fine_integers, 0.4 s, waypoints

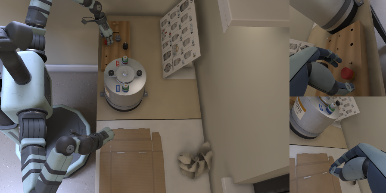R 360 -263 1048, 0 0 -100, 83 56 0, 0, tips 13 37 104, 14 46 105, 5 37 57, -8 35 50. L 416 377 834, 0 0 -100, -55 84 0, 48, tips 12 -9 105, 20 -70 105, 5 -70 105, -8 -34 55. Base. Camera 372 -599 2264, 14 38 -91, 99 -14 9
36013,-26339,104782,14652,27758,-14,0,1267,3681,10385,1364,4634,10474,539,3724,5701,-826,3525,5011,41637,37728,83414,8919,-30073,45,4840,1223,-868,10467,2007,-6954,10522,514,-6982,10530,-826,-3413,5493,0,0,0

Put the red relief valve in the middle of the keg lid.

36025,-26328,104781,14654,27759,-10,44,1259,3918,10303,1382,4365,10381,537,3724,5711,-823,3526,4965,41758,37527,83443,8913,-30075,47,4870,1192,-890,10455,2005,-6973,10523,515,-6964,10527,-828,-3413,5503,11,0,-3
